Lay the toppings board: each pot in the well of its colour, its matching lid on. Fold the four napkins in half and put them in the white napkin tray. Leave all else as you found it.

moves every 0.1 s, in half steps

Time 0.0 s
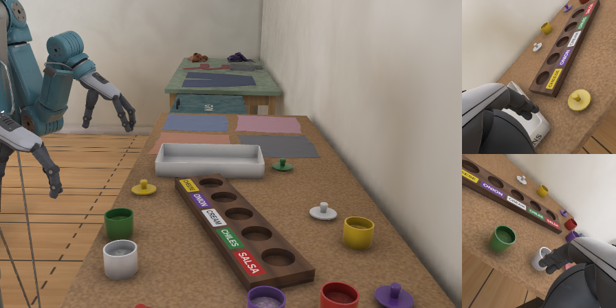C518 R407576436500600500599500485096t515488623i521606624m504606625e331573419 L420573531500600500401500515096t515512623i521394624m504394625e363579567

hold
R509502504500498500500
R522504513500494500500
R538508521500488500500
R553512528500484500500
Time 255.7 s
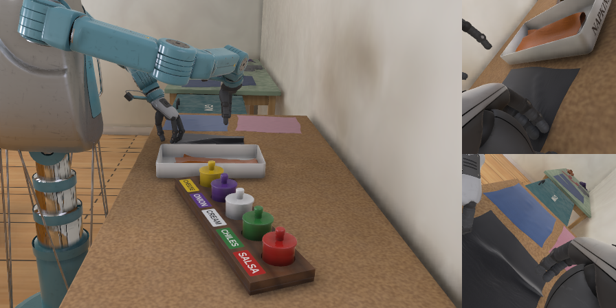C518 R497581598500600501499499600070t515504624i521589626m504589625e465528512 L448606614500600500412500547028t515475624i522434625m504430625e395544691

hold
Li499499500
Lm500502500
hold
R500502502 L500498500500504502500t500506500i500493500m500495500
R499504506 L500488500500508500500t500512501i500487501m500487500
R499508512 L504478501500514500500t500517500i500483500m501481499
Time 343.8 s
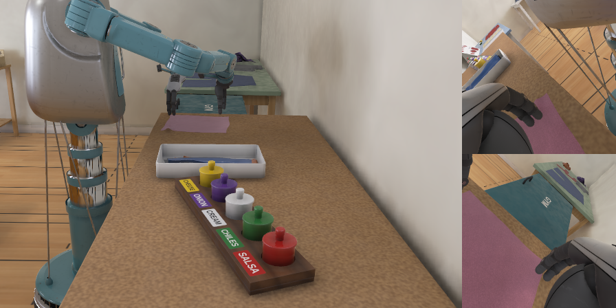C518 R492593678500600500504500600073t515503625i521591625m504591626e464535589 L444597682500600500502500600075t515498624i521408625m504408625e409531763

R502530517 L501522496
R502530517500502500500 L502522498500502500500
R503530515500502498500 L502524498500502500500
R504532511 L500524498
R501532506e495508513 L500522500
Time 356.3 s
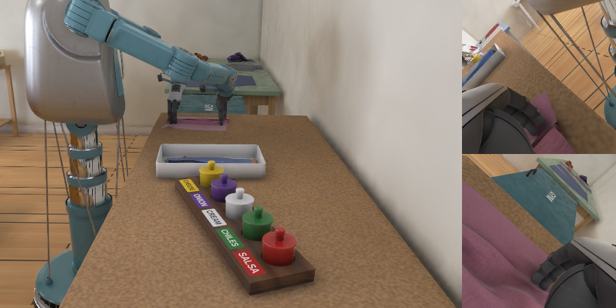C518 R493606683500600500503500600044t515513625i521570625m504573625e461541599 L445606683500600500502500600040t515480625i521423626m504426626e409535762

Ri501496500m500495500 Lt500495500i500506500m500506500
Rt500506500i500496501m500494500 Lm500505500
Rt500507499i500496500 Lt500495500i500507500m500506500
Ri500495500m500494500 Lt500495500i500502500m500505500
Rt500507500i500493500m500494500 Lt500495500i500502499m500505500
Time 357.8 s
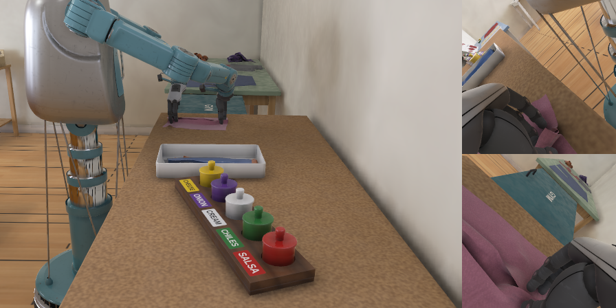C518 R493606683500600500503500600015t515532625i521558626m504567625e461541599 L445606683500600500502500600017t516470625i521426625m504449626e409535761

Rt500506500 Lt500492498i500504500m500501499
Rt500503499i500499500 Lt500489497i500507499m500502498
Rt500508498i499495499m500497500
Rt501512496i499493498m500496499
Rt501513496i499493498m500496499
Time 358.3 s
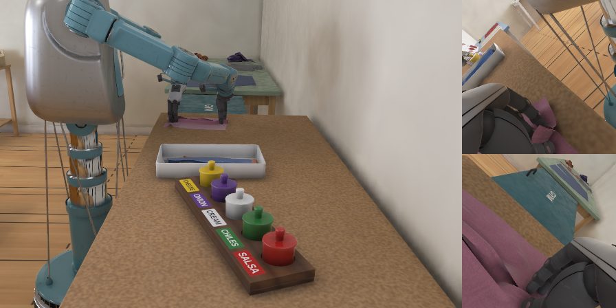C518 R493606683500600500503500600008t516536624i521554625m504564625e461541599 L445606683500600500502500600006t516462623i521431624m504450624e409535762

Lt500496499m501503499
hold
Li500502500
Rm500499500 Li500502500
Lt500496499m500504499
Li500502500
Ri500496499
Lt500495499i500502500m500504499
Rt500508498
Rt501511496i500494497m500498499 Lt500492498i500504499m500505498
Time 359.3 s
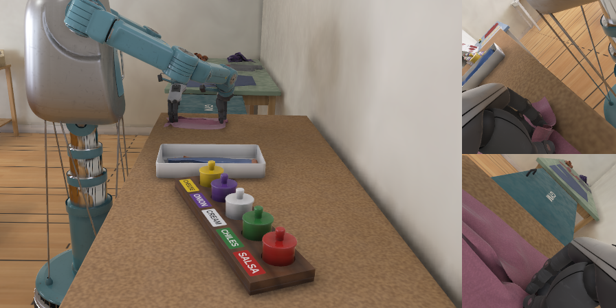C518 R493606683500600500503500600004t516538624i521552625m504562624e461541599 L445606683500600500502500600004t516461623i521434625m504450625e409535762

R498502500t502519492i499489495m500495498 L499502504t501484493i499509497m500509496
R500500500t502524490i499486494m500494498 L499500504t502479491i499512496m501510495
R500496500i499485493 L498496502i499510497
R500492500t502523490 L498492500m501510496
R500490500t502523490m500495498 L500488500m500510495
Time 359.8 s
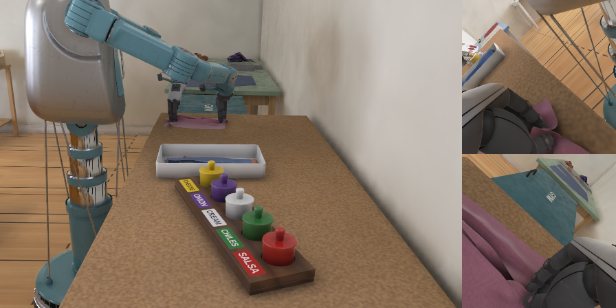C518 R493605683500600500503500600001t517540623i522553625m504559624e461541598 L445605683500600500502500600000t519455621i520439623m504452625e409535762

R500488500 L500488500t499484493i500509497m501510495
R502488500i498484493 L500490500i500510497
R502490500m500497499 L500490500
R500494500t502522490m500497499 L500492500
R500496500i493489495
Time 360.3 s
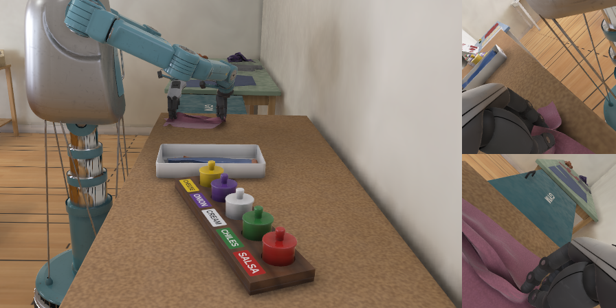C518 R493602683500600500503500600000t513547621i527548624m504558623e462539597 L445602683500600500502500600000t521454622i521439624m508452626e409534762

R500498500m500496499 L500498500
Ri494489495
Ri496486493
Rm501495498
Ri496486494
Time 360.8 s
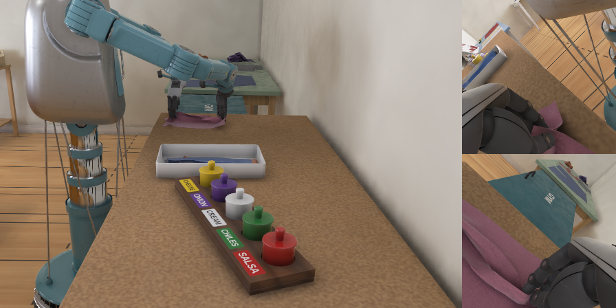C518 R493602683500600500503500600000t512547621i526547623m504559624e462539597 L445602683500600500502500600000t521454622i521439624m508452626e409534762

Ri494490495
Rm500494498
Ri495489495
Ri498487493
hold
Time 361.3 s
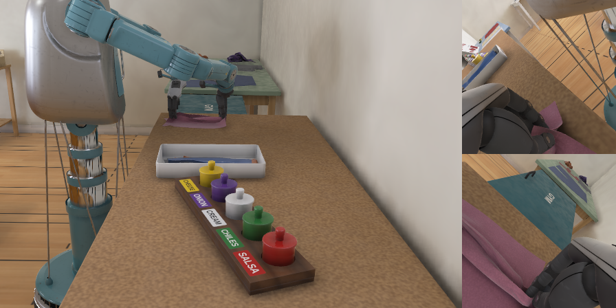C518 R493602683500600500503500600000t507547621i518549624m503560625e462539597 L445602683500600500502500600000t521454622i521439624m508452626e409534762

Rt510518492
hold
Ri501487494
hold
R500502500t509511496i501493497m501497498
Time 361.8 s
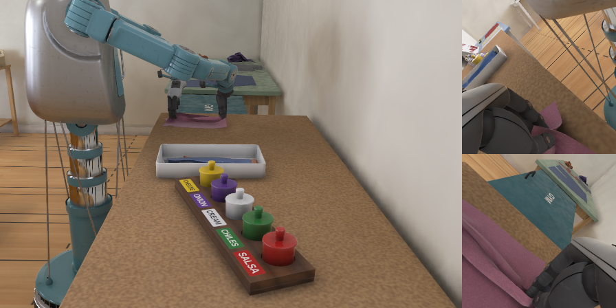C518 R493602683500600500503500600000t507547621i518548624m504560625e462539597 L445602683500600500502500600000t521454622i521439624m508452626e409534762

R500504500t508491502i502511501m501507500
R500504500t508471504i502524502m501514500
R502504502t507466504i501527502m500515501
Rt504473501i501521500m500513500
Rt501488500i501512500
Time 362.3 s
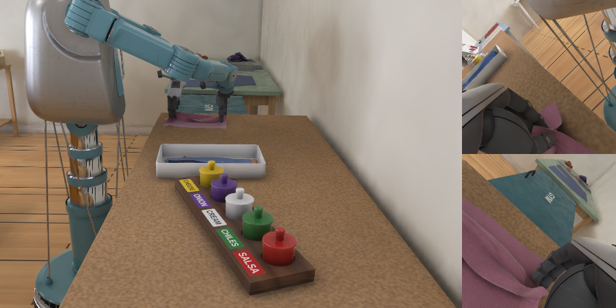C518 R493603683500600500503500600047t515515624i521576625m504577625e461540598 L445602683500600500502500600000t521454622i521439624m508452626e409534762

R498496502t500497500i500505500m500504500
R500492502
R500490502
R500488502
R500490502
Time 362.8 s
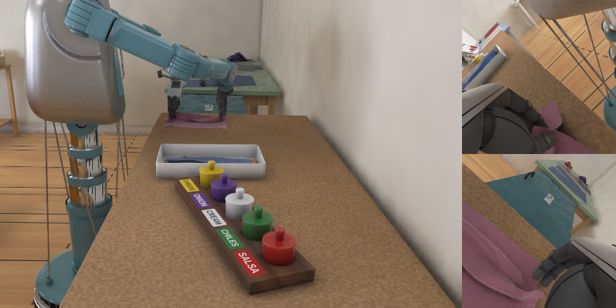C518 R493601684500600500503500600050t515514625i521579626m504580625e462539598 L445602683500600500502500600000t521454622i521439624m508452626e409534762

R500492500
R500494502
hold
R500498502
hold
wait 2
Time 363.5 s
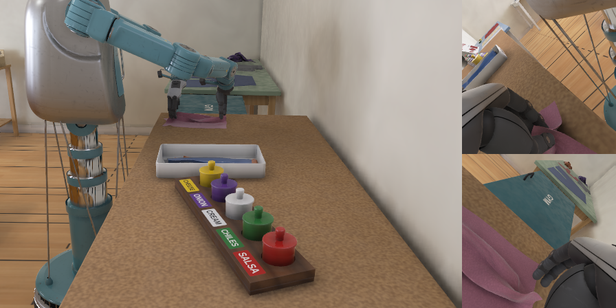C518 R493599684500600500503500600050t515514625i521579626m504580625e462538598 L445602683500600500502500600000t521454622i521439624m508452626e409534762

R495502503
R491504504500498500500
R487506505
R484510507500498500500
R487516505500498500500e499502506
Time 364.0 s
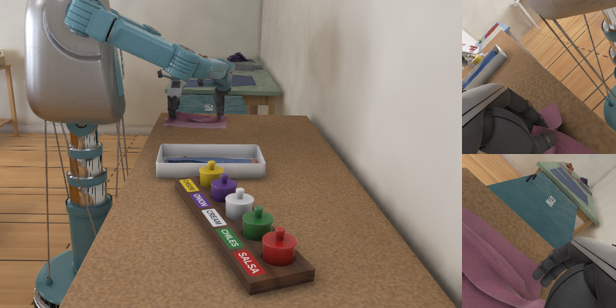C518 R490601685500600500502500600050t515514625i521579626m504580625e462539598 L445602683500600500502500600000t521454622i521439624m508452626e409534762

R491520502
R498520502
R498522500
R502516500
R502510500
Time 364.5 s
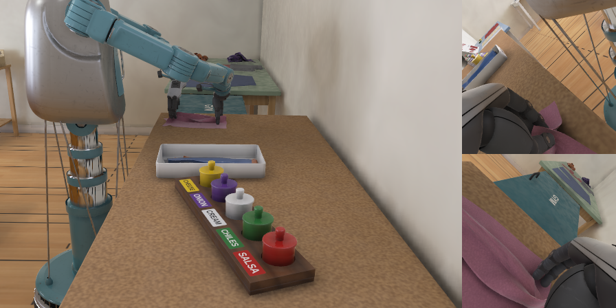C518 R489606686500600500501500600051t515513625i521579626m504579625e460541600 L445602683500600500502500600000t521454622i521439624m508452626e409534762

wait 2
Rt500504500i500497500m500498500
Rt500507500i500495500m500495500
Ri500495500
Rt500501500i500495500m500495500
Ri500494500m500495501
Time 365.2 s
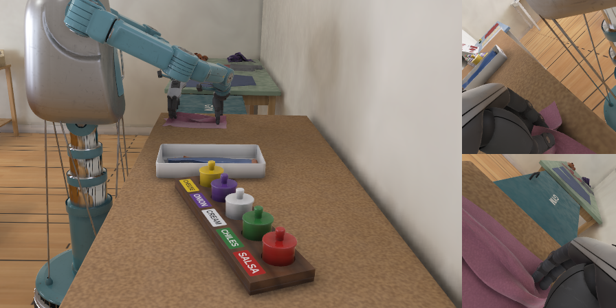C518 R489606686500600500501500600045t515514625i521574626m505574625e460541600 L445602683500600500502500600000t521454622i521439624m508452626e409534762

Rm500495500
Ri500494500m500495500
Ri500494500m500494500
Ri500494500
Ri500492500m500495500
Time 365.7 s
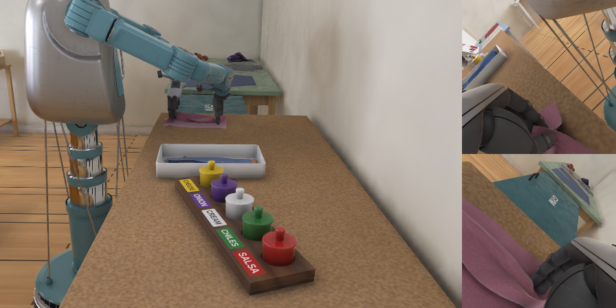C518 R490606686500600501501499600039t515514625i521569626m505567626e460541600 L445602683500600500502500600000t521454622i521439624m508452626e409534762

Ri500496499m500494500
Rm500494500
Rm500494500
Rm500494500
Rt500503500m500499500
Rt500508499i500497499m500498498
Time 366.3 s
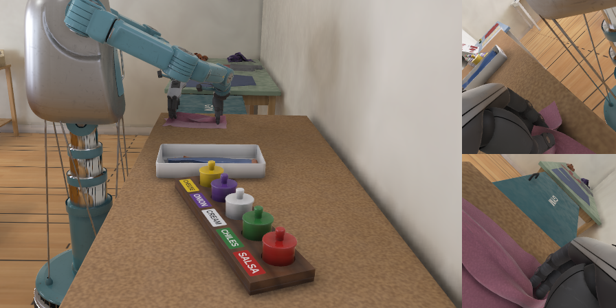C518 R489606686501600501501499600032t515516625i521565625m505561626e460541600 L445602683500600500502500600000t521454622i521439624m508452626e409534762

Rt500512499i500494499m500497498
Rt500505500i500499501m500497500
Rt500502500i500498501m500496501
Ri500497501m500496501
Ri500495500m500495500
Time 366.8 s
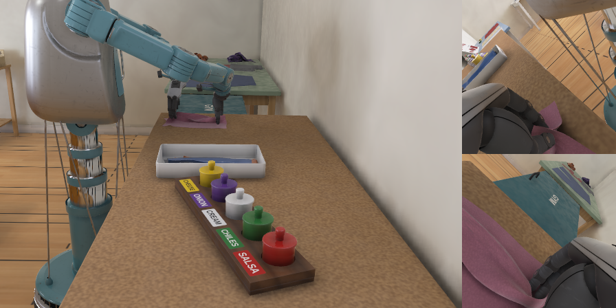C518 R490606686500600500501500600022t516520624i521559626m505555626e460541600 L445602683500600500502500600000t521454622i521439624m508452626e409534762

Ri500494500m500495500
Ri500494500m500494500
Ri500494500m500499500
Ri500493499m500500499
Ri500493498
